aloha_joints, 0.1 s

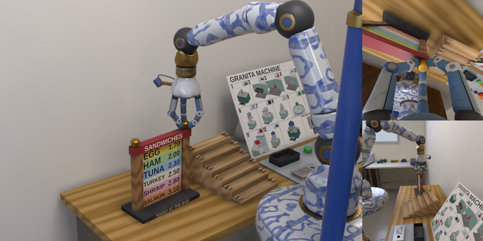R joints -12 20 8 94 -3 66 111, 500 144 242, 1 0 -100, -1 -100 0, 19, tips 0 -17 146, 16 9 146, -15 9 146. Torso joints 527. Base. Camera -670 1064 865, 73 -57 -38, -61 -79 1
[-0.211, 0.355, 0.132, 1.633, -0.050, 1.151, 1.934, 0.13, 0.000, -0.017, 0.146, 0.016, 0.009, 0.146, -0.015, 0.009, 0.146, 0.527, 0.000, 0.000, 0.000]

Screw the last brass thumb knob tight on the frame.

[-0.287, 0.350, 0.035, 1.634, -0.016, 1.152, 2.428, 0.03, 0.000, 0.003, 0.135, -0.009, -0.004, 0.129, 0.010, -0.003, 0.130, 0.527, 0.000, 0.000, 0.000]
